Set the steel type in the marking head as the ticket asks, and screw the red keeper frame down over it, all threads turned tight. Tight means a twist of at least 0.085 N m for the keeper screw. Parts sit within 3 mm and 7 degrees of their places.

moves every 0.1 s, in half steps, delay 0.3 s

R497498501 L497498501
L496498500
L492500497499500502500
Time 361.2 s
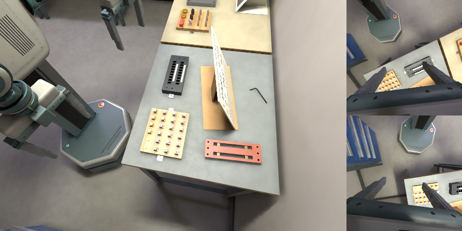C563 R418620297500600500548500588128e363567235 L455615392500600500548500588128e463560476

L486500496497498505500
L477502492494496510500
L465502487490492515500
L454502483489490521500
L446502477484488528500e497516512
L435498472483486534500e495516518
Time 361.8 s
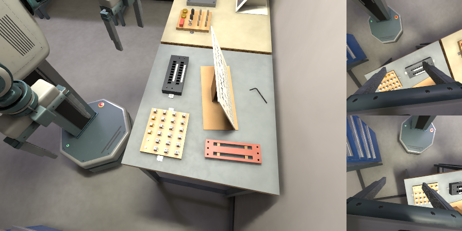C563 R418620297500600500548500588128e363567235 L453615392498600499548502588128e463560476

L428492468480482539500e493516519
L419484463478478545500e493522522
L415474458478472550500e492524523
L411462453476468556500e490526527
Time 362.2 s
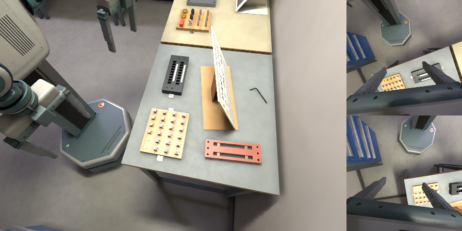C563 R418620297500600500548500588128e363567235 L446616389485598491541515590128e462562478

L413450447475464562500e488530530
L418434443474460567500e486532534
L427418439474456574500e484534537
L442402439475450579500e480534539
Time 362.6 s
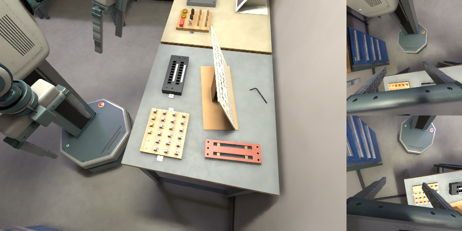C563 R418620297500600500548500588128e363567235 L433613382463590476522533592128e461565482

L460388436478446583500
L483376437479442589500
L511368438481438592500
L541366443484436599500e470534547
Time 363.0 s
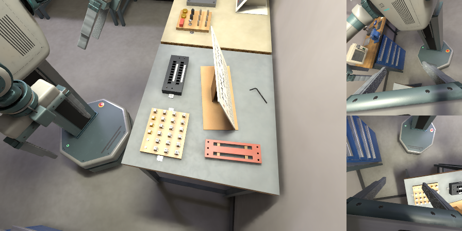C563 R418620297500600500548500588128e363567235 L421602373441567455486547587128e458570488

L575370450486432603500e466528545
L607380459489430607500
L637398471494428610500
L663422486496426614500
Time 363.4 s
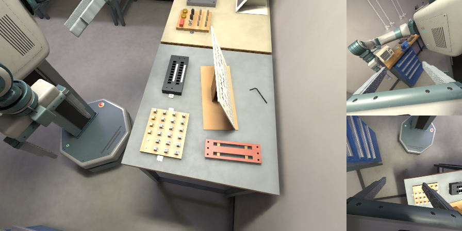C563 R418620297500600500548500588128e363567235 L421583364436530429439536570128e454575495

L672450498502428620500
L651478497506438627500
L619508493513450636500
L571534479517462641500
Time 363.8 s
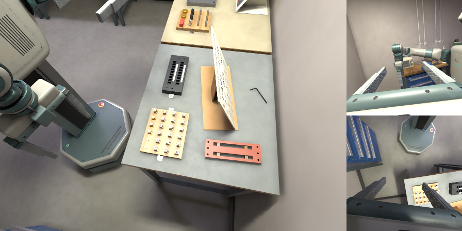C563 R418620297500600500548500588128e363567235 L440565358461496408409492540128e448579503

L540550466520470639500
L540554464519470626500e526492474
L551556469523464612500e532488468
L558564480526460600500
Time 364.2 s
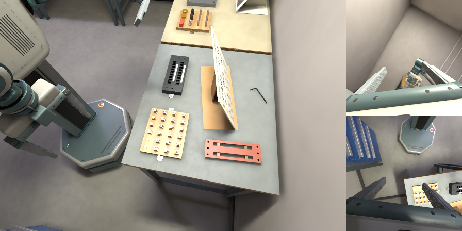C563 R418620298500600500548500588128e363567235 L461564357497487401430429511128e445582507

L551576490530460595500
L537586502533460590500
L519592512538460586500
L499598523541462581500
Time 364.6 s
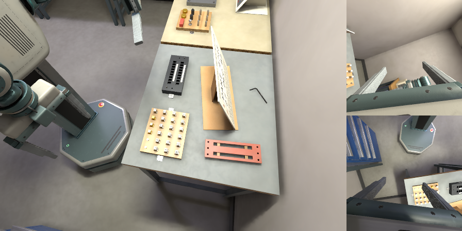C563 R418620297500600500548500588128e363567235 L468573352519504402487401494128e449580502

L481598533544464576500
L468598543545464571500
L455590552548466566500
L446584563549468560500e524478463
